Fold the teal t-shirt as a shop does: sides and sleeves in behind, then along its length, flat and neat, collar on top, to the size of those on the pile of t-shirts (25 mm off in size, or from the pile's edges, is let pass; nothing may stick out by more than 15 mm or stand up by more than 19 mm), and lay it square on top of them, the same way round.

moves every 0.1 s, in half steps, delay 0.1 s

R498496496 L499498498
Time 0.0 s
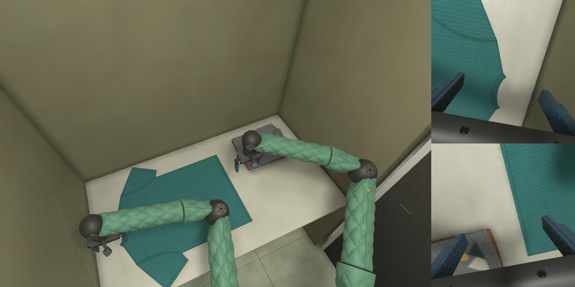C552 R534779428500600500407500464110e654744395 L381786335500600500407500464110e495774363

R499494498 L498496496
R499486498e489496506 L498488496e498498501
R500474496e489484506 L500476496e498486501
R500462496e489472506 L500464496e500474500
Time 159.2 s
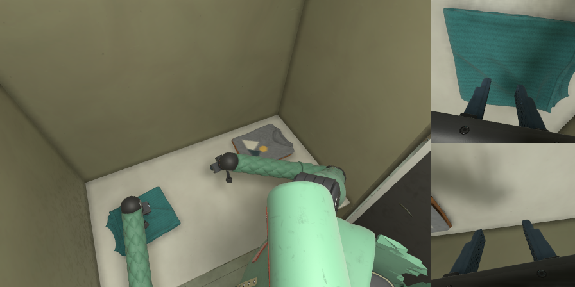C552 R494795440472585545416500446056e633771406 L402813381496598521409505458036e437787248

L542488580499494503500
L541488578499494503500
L542488580499494503500
L541488578501494502500
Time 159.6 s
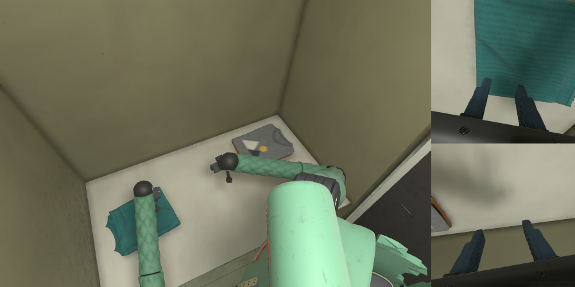C552 R494795440472585545416500446056e633771405 L410811398493598519411503454036e441786265

L541488578501494502500
L539488575499494503500
L536490569499494503500
L532490562501494502500
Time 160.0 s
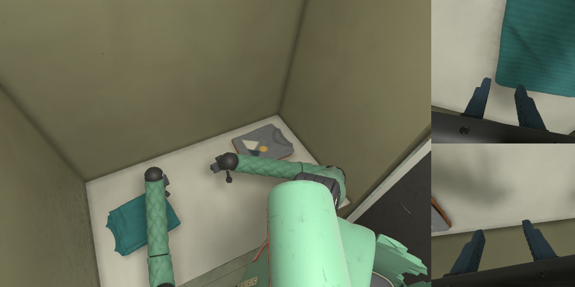C552 R494795440472585545416500446056e633771405 L419810414491598518413501450036e446782280

L529490557501494502500
L527490549501496502500
L524490544501496502500
L519492535
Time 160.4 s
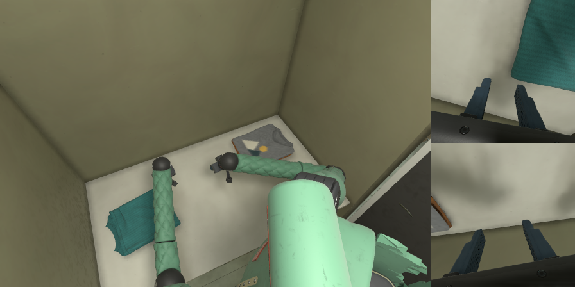C552 R494795440472585545416500446056e633771406 L425809426489598518415500447036e450778292

L510494518500498500500
L505496504
hold
hold
hold
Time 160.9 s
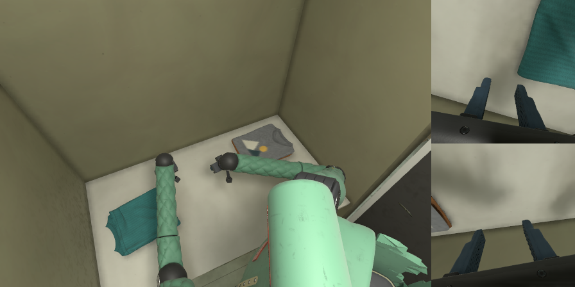C552 R494795440472585545416500446056e633771406 L427808430489598518416500446036e452776297

hold
L500496496
hold
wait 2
Le479484507
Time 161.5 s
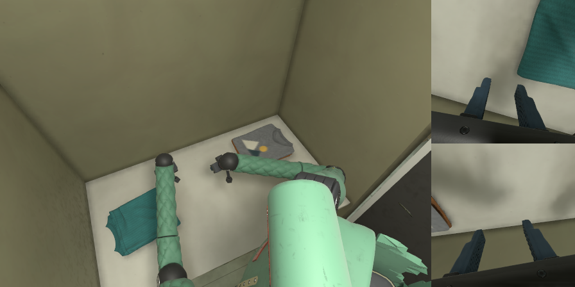C552 R494795440472585545416500446056e633771405 L426808430489598518416500446036e452776297

Le451470502
Le433456498
Le431450499
Le433446503
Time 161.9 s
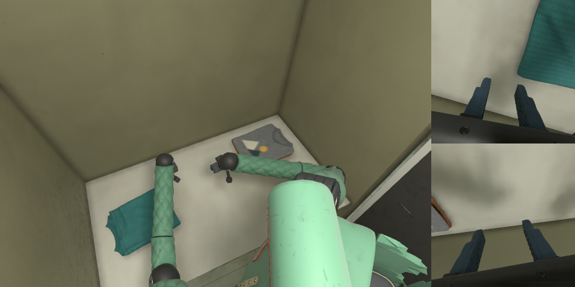C552 R494795440472585545416500446056e633771406 L427808430488598518416500446036e444772295

Le434442504
Le439438509
Le442434511
Le446432514
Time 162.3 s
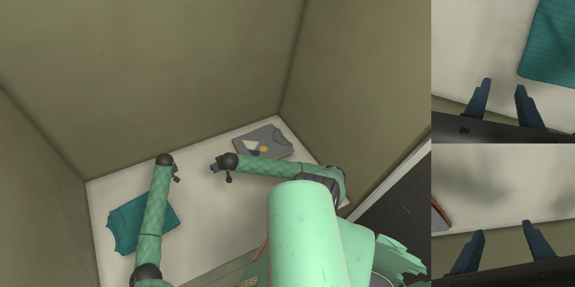C552 R494795440472585545416500446056e633771406 L426808430488598518416499446036e429761294

Le451432515
Le456430520
Le460426522
Le465426524
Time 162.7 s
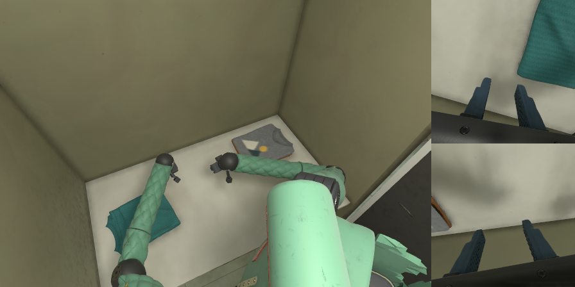C552 R494795440472585545416500446056e633771405 L427808430488598518416500446036e417747294

Le470424528
Le475424530
Le481424531
Le487424535
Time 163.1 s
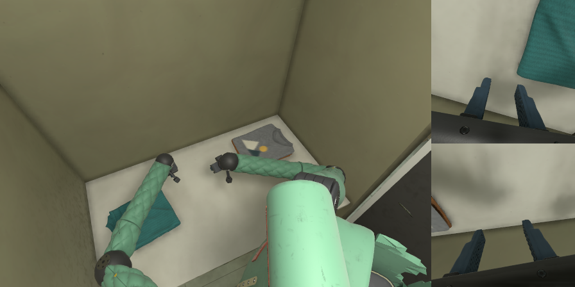C552 R494795440472585545416500446056e633771405 L426808430488598518416500446036e409731297

Le492426536
Le496424539
Le502426540
Le507426542
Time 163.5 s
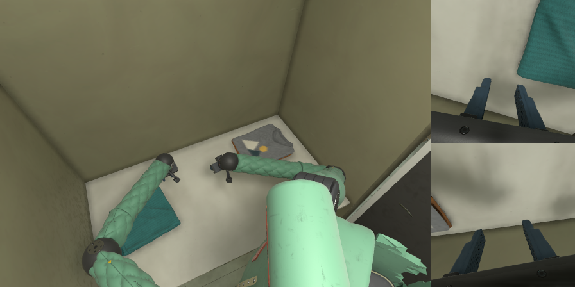C552 R494795440472585545416500446056e633771405 L426808430488598518416500446036e405714303

Le513430545
Le518432545
Le522436545
Le525444541
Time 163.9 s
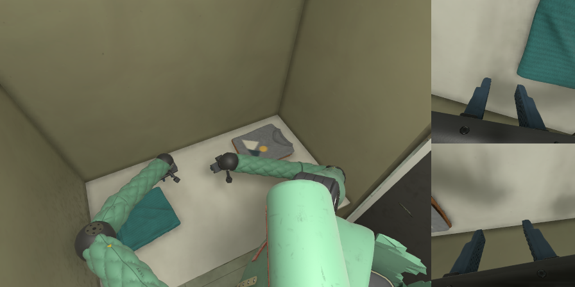C552 R494795440472585545416500446056e633771405 L426808430488598518416500446036e406697310

L500496496
hold
hold
R501496497
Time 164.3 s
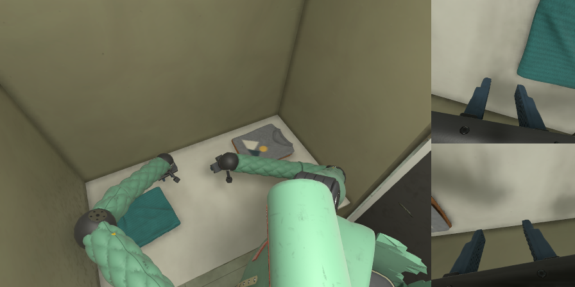C552 R494795440472585545416500446056e633771405 L426808430488598518416500446036e408688314

hold
hold
R498496496500498500500 L499496494 B500500499
R492496493 L494496489500498500500 B500500496
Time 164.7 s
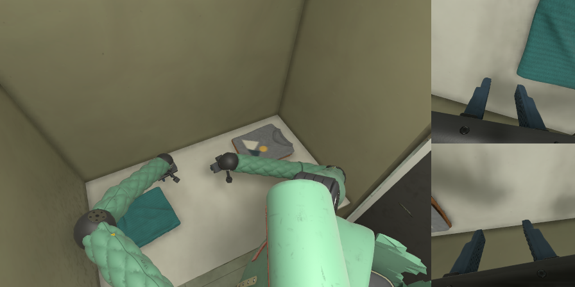C552 R494795440472585545416500446056e634770405 L426808430489598518416500446036e408688314

R488496491500498500500 L488496486 B501500494
R484498488500496500500 L484498484500496500500 B501501492
R478498489500496500500 L480498479500496500500e496506493 B501501490
R474496487500496500500 L478496473500496500500e494502494 B501501488
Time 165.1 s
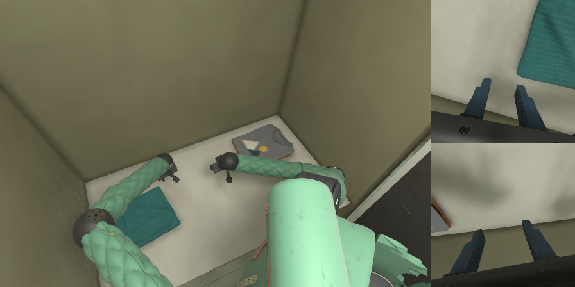C552 R494795440471585544416500446056e633771405 L426808430489598518416500445036e406688314

R471496484500494500500 L475494471501494502500 B501500486
R468496483500494500500 L471496468500492500500 B501500484
R465496483501492502500 L467496465500494500500 B501501483
R461496478501492502500 L465496462500494500500 B502501481
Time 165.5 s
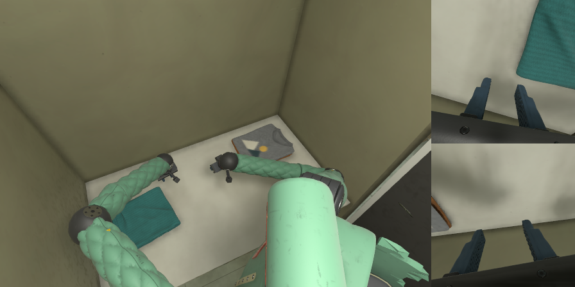C552 R494795440472585544416500446056e632774404 L426808430489598518416500445036e404686316

R457496476500492500500 L461496458500492500500e482500476 B502501480
R453496478500492500500 L458498457500490500500e482498476 B502501478
R453498478500490500500 L457498455500490500500e480504477 B502501477
R453498476500490500500 L457498455500490500500e478506473 B502501477
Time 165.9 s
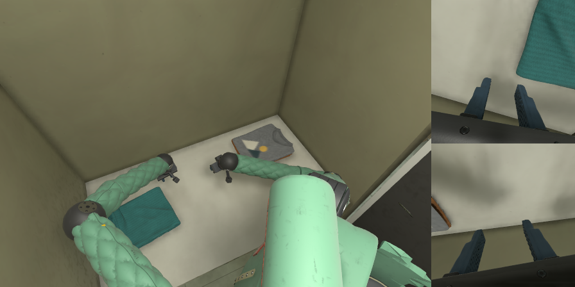C552 R494795440472585545416500446056e631777401 L426808430489598518416500446036e400683319

R451496477500490500500 L453494453500490500500e475500466 B502502476
R449496473500490500500 L453494453500490500500e476502470 B502502475
R448498472500490500500 L452498451500490500500e476506470 B502501475
R447496474500490500500 L454498450500490500500e475504468 B502501475
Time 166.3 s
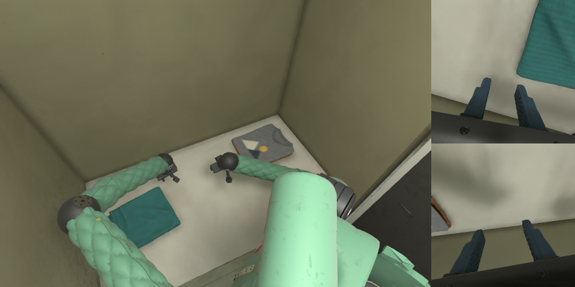C552 R494795440472585545416500446056e630780398 L426808430489598518416500445036e396681322

R449496478500490500500 L453496453500490500500e475502466 B502501476
R450498475500490500500 L452496451500490500500e475500466 B502501476
R452496474501490502500 L453496453500492500500 B502501476
R453496476501490502500 L457496455500492500500 B502501477
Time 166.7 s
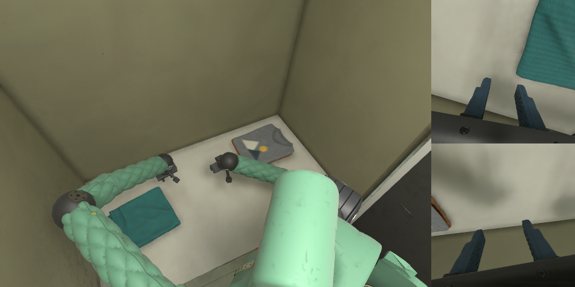C552 R494795440472585545416500446056e628784394 L426808430489598518416500445036e392679325

R455498477500492500500 L460498456500492500500 B502501478
R456496478500492500500 L461496458500492500500 B502501479
R459496479500492500500 L462496459500492500500 B501501480
R463496482500492500500 L465498465500492500500 B501501482
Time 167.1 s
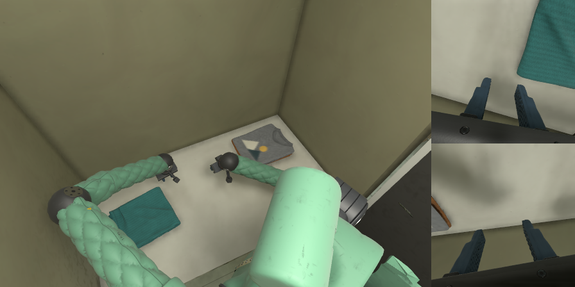C552 R494795440472585545416500446056e627786390 L426808430489598518416500446036e388677328

R467496482500494500500e473508508 L468496467500492500500e492496489 B501501483
R471498484500494500500e466510512 L473496472500494500500 B501501485
R474496487e467512511 L478496476500496500500 B501501488
R475496488500496500500 L480500477498496501500 B501501489
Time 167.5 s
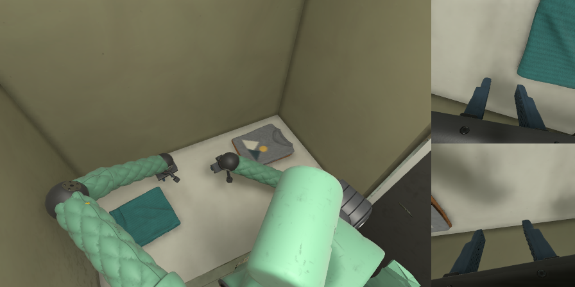C552 R494795440472585545416500446056e627787388 L426808430489598518416500446036e387675332

R481496490500496500500 L483496482 B501500491
R486498492 L487498484500498500500 B501500493
R492496493 L492496489 B501500496
L496496493500498500500
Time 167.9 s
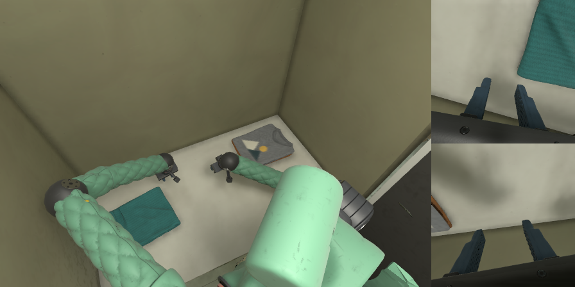C552 R494795441472585545416500446056e626789387 L427808430489598517416500446036e386675333

hold
hold
R489504488500500500480e491502505 L498502496e501524502
R476512477499500503500e473514492 L494508497499500503500e499536498
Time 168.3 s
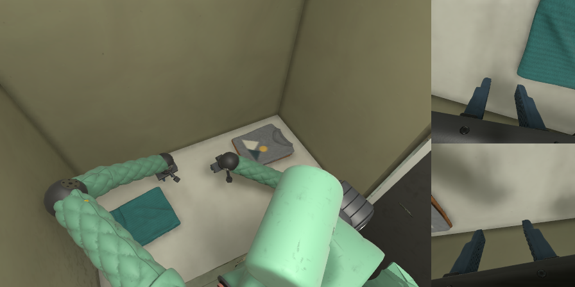C552 R494795440472585545415500447056e626789387 L427808430489598517416500446036e385675333

R464520467 L490514494e499544498
R458524461497500504500 L490516494497500504500e502542499
R455528459497500504500e458522477 L485518494497500504500e502544499
R452534454497500504500e454530475 L488522495497500504500e502550499
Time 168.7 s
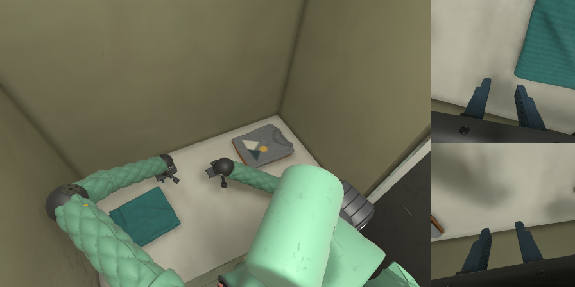C552 R486799434470585543415497447036e621792384 L424811430486598516416497446036e384680332

R447536449498500505500e450534475 L486524496497500504500e500556496
R442532448497500506500 L485520497498500505500e505544502
R440540444496500505500 L485526494497500506500
R437540443497500506500 L485528494497500506500
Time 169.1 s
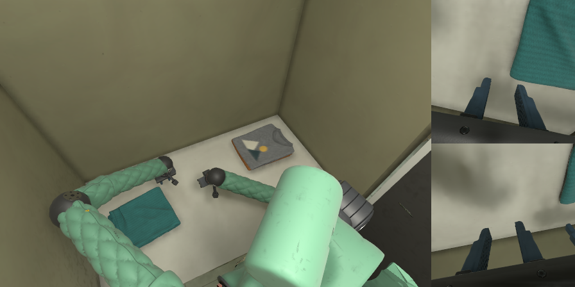C552 R476807426467585542415494447036e612798377 L422816430484598514416494446036e384688330

R436542442497498506500 L484528495497500506500
R435542440497498506500 L482526496497500506500
R435542440497500506500 L482526496497500506500
R438540445497500506500e448516472 L485526494497502506500e511542503
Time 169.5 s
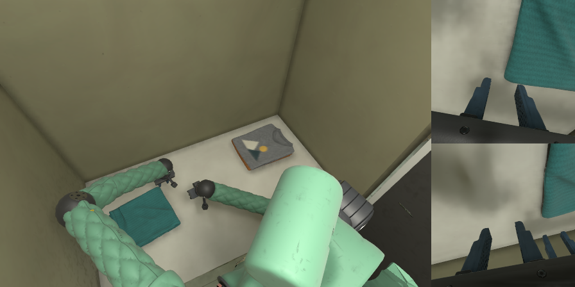C552 R461817413463584539416488447036e602803369 L417823429479597511417488446036e386692332

R440538444497500506500e450512475 L485526494e506554494
R442536448497500506500 L486524496497500504500e508548498
R445534450 L486522496497500506500
R450534454497498504500 L487520498497500506500
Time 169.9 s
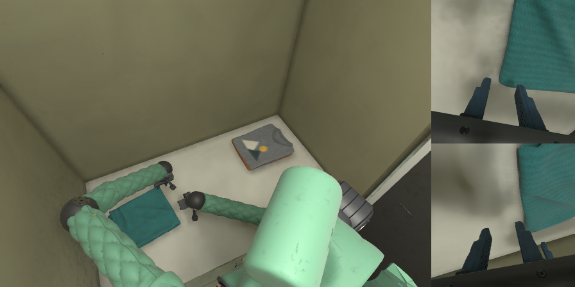C552 R448826402460584537417484447036e593806361 L414829429476597509417484447036e386699331

R456528458496500505500 L489518497
R460526460497500506500 L491518496497500504500
R467522468 L492514498
R474516473499500503500 L496508497499500503500
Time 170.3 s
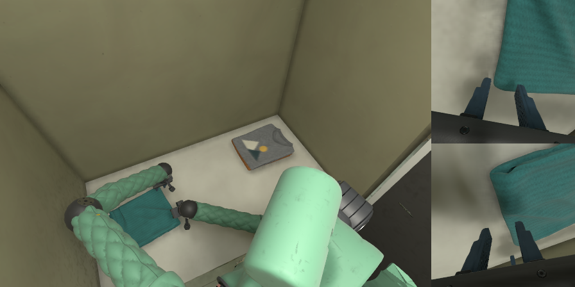C552 R438833394457583536417480447036e585808355 L412834428473596507417480447036e388702332

R487508484 L496502497
hold
R502498499
hold
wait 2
